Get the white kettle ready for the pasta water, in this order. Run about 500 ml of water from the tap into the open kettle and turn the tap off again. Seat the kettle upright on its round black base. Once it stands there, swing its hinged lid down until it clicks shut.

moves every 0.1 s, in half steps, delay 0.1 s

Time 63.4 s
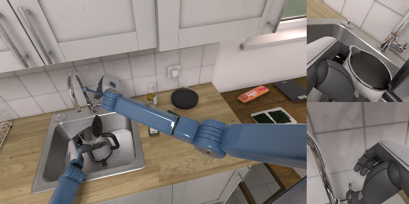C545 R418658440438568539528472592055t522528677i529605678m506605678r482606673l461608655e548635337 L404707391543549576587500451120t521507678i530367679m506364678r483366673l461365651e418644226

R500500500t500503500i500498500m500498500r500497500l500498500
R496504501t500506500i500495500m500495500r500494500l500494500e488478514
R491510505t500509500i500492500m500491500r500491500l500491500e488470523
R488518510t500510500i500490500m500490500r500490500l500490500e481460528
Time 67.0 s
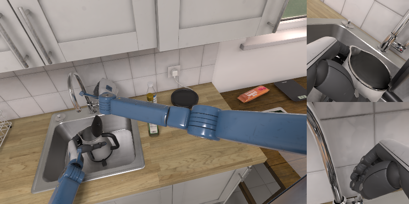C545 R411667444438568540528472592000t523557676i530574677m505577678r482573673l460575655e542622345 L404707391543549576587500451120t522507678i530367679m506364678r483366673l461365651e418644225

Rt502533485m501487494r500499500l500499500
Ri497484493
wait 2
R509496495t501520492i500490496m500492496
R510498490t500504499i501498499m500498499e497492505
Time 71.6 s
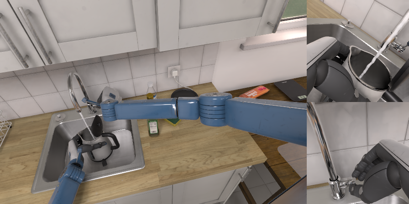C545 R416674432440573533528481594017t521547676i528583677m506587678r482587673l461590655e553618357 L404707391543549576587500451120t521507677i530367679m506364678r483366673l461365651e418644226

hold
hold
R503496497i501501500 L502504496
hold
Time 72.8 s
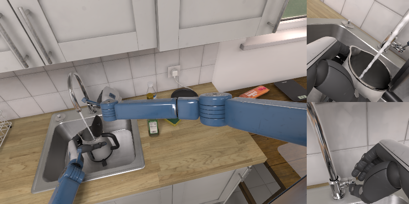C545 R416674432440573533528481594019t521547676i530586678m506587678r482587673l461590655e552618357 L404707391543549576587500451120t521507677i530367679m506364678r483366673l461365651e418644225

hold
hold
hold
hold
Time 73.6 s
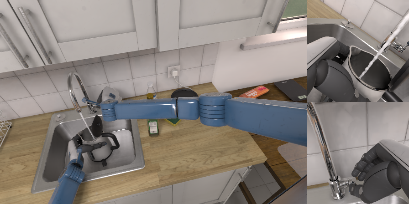C545 R416674432440573533528481594019t521547676i530586678m506587678r482587673l461590655e552618357 L404707391543549576587500451120t521507677i530367679m506364678r483366673l461365651e418644225

hold
hold
hold
hold
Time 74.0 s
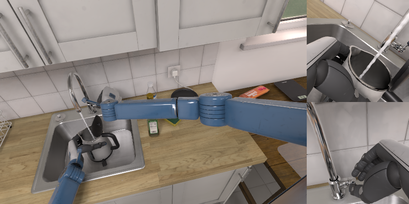C545 R416674432440573533528481594019t521547676i530586678m506587678r482587673l461590655e552618357 L404707391543549576587500451120t521507677i530367679m506364678r483366673l461365651e418644225

hold
hold
hold
hold
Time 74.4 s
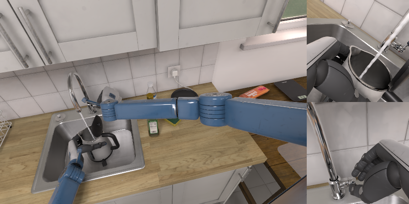C545 R416674432440573533528481594019t521547676i530586678m506587678r482587673l461590655e552618357 L404707391543549576587500451120t521507677i530367679m506364678r483366673l461365651e418644225

hold
hold
hold
hold
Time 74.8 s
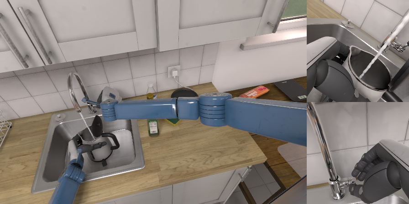C545 R416674432440573533528481594019t521547676i530586678m506587678r482587673l461590655e552618357 L404707391543549576587500451120t521507677i530367679m506364678r483366673l461365651e418644225

hold
hold
hold
R503492503
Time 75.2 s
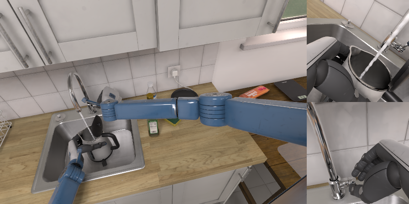C545 R416674432440573533528481594019t521547676i530586678m506587678r482587673l461590655e552618357 L404707391543549576587500451120t521507677i530367679m506364678r483366673l461365651e418644225

R500486510501500502500e486482501
R498480517504500502500e481468505
R499476521506502501500e477462506
R498472530507504502500e471458503
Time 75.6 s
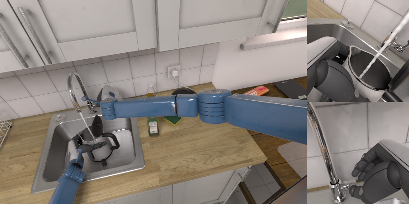C545 R415671435440572534528479594024t518541677i530586678m506587678r482587673l461590655e552615359 L404707391543549576587500451120t521507677i530367679m506364678r483366673l461365651e418644225

R496470537508504501500t506510499e467464494
R495472542508504501500t510516498e462472485
R497478544507504502500t511521497
R500484538507504502500t511524496
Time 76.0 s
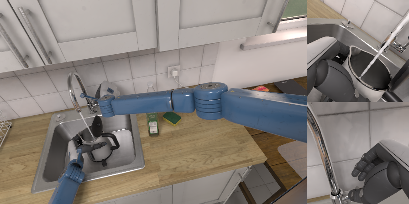C545 R413667441440569539530474592032t517533678i530586678m506587678r482587673l461590655e548609359 L404707391543549576587500451120t521507677i530367679m506364678r483366673l461365651e418644225

R505488532t508525495 L502504496
R508492522503502500500t505524495
R511492517t503523495
Rt501522494
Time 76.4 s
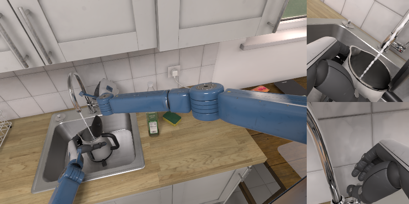C545 R412666444439568541531472591023t525543678i530586678m506587678r482587673l461590655e544608357 L404707391543549576587500451120t521507677i530367679m506364678r483366673l461365651e418644225

Rt500521494
Rt499521494 L500504497
hold
Rt498521494
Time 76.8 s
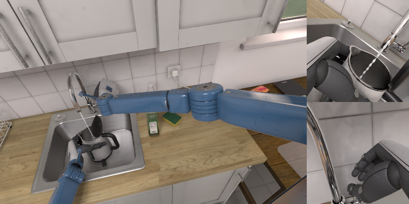C545 R412666444440568542531472591020t525545677i530586678m506587678r482587673l461590655e543608357 L404707391543549576587500451120t521507677i530367679m506364678r483366673l461365651e418644225

hold
Rt497521494
Rt497521494
hold
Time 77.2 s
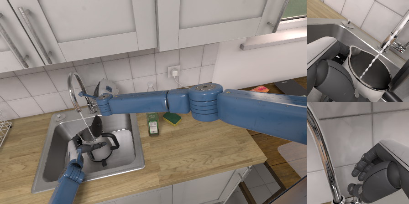C545 R412666444440568542531472591020t524546677i530586678m506587678r482587673l461590655e543607357 L404707391543549576587500451120t521507677i530367679m506364678r483366673l461365651e418644225

R517494517t497522494 L503504497
R516494523t496522494
hold
R519494521t496521494
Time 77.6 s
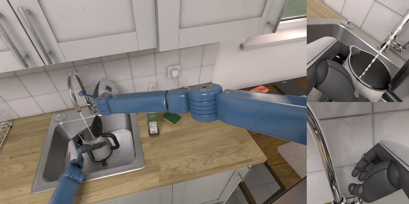C545 R411666445439568542531472591018t523547677i530586678m506587678r482587673l461590655e542607356 L404707391543549576587500451120t521507677i530367679m506364678r483366673l461365651e418644226

hold
hold
Rt496521493
hold
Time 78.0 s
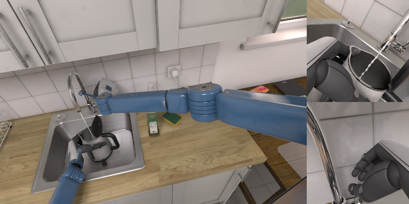C545 R411666445439568542531472591018t523547677i530586678m506587678r482587673l461590655e542607356 L404707391543549576587500451120t521507677i530367679m506364678r483366673l461365651e418644226

hold
Rt495521493
hold
Rt495520493
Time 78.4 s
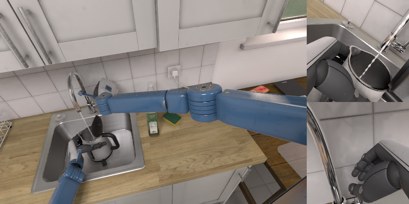C545 R411666445439568542531472591018t522547677i530586678m506587678r482587673l461590655e542607356 L404707391543549576587500451120t521507677i530367679m506364678r483366673l461365651e418644226

hold
R520496522
R520496525 Li497517502m500511500r500507501
R520496525
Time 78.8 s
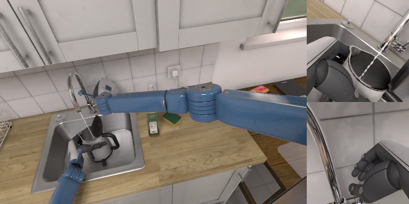C545 R411666446439568542531472591018t522547676i530586678m506587678r482587673l461590655e541607356 L404707391543549576587500451120t521507677i530367679m506364678r483366673l461365651e418644226

hold
hold
hold
Rt495520494
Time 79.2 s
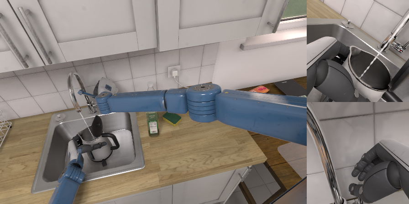C545 R411666446439568541531472591018t522547676i530586678m506587678r482587673l461590655e541606355 L404707391543549576587500451120t521507677i530367680m506364678r483366673l461365651e418644226

hold
hold
Rt495520494
hold
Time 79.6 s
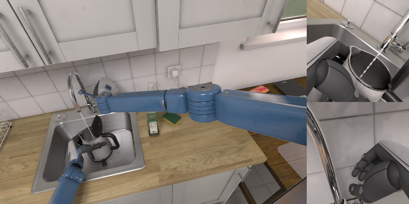C545 R411666446439568541531472591018t521547677i530586678m506587678r482587673l461590655e541606355 L404707391543549576587500451120t521507677i530367680m506364678r483366673l461365651e418644226

hold
hold
hold
hold
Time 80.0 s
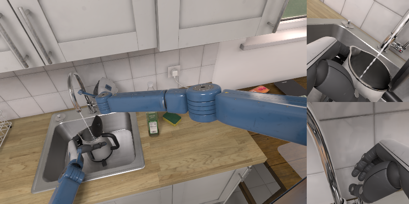C545 R411666446439568541531473591019t521546677i530586678m506587678r482587673l461590655e541606355 L404707391543549576587500451120t521507677i530367680m506364678r483366673l461365651e418644226

hold
hold
hold
hold
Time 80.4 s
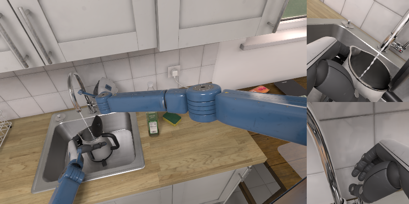C545 R411666446439568541531473591019t521546677i530586678m506587678r482587673l461590655e541606355 L404707391543549576587500451120t521507677i530367680m506364678r483366673l461365651e418644226

hold
hold
hold
R513480503
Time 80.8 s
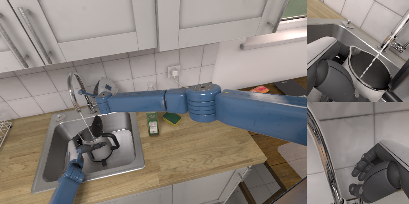C545 R411666446439568541531473591019t521546677i530586678m506587678r482587673l461590655e541606355 L404707391543549576587500451120t521507677i530367680m506364678r483366673l461365651e418644226

R507462489
R510446484500496500500
R522442477500494500500t499515494e541486541
R531458452497488500500t499508496
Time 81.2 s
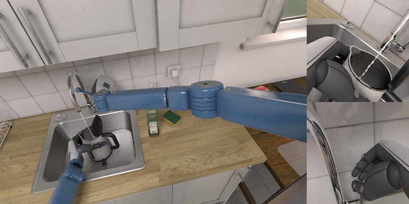C545 R411658444440568542532472591003t518562672i530586678m506586678r482587673l461590655e544605358 L404707391543549576587500451120t521507677i530367680m506364678r483366673l461365651e418644226

R523480420494482499500t503489503
R509502406493478498500t503482506e549518522
R496520406493476498500t503484505e530518509
R483540437496484498500e498520488
